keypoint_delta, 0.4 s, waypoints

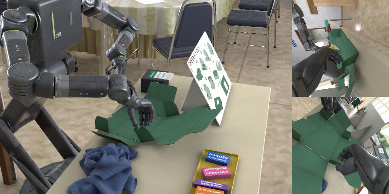R -23 781 1299, 17 98 -10, 49 0 87, 17, tips 15 32 123, 21 64 125, 4 64 125, -12 65 122, -28 67 109. L -62 799 1591, 69 60 -40, 49 0 87, 18, tips 15 -32 123, 21 -64 125, 4 -65 125, -12 -65 121, -28 -67 110. Base. Camera 869, 0 46 89, 100 0 0

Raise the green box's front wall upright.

R501527500507499512492500486t501508499i500496499m500497499r500499500l500498500 L498524501494495485510496513t501493498i500506499m500503499r500503500l501502500 B500500500
